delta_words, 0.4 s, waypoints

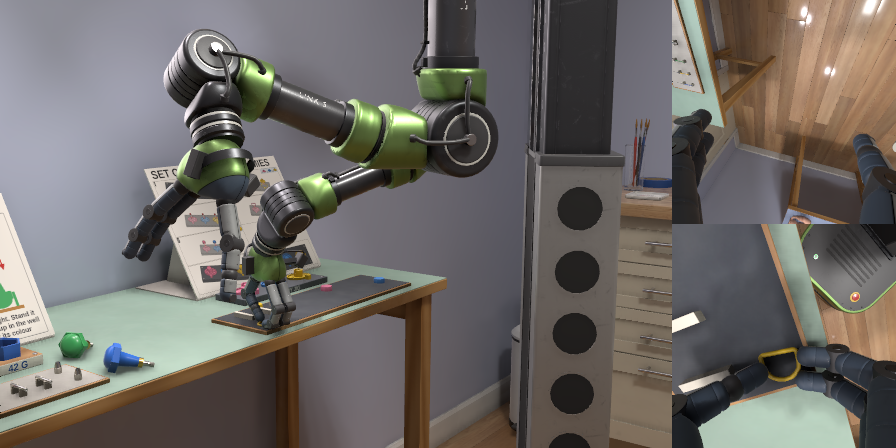R -127 436 1529, 0 100 0, 62 0 -79, 22, tips 0 -22 128, 12 19 131, -12 16 131. L -176 207 969, -33 93 -13, 79 20 -58, 126, tips 0 75 145, 12 -74 147, -12 -74 147. Base. Camera 1264, 0 16 99, 100 0 0

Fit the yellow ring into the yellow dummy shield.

R right 1 up 32 away 5 cw 6 close 15t500505498i500494498m500497498 L right 0 B500500500
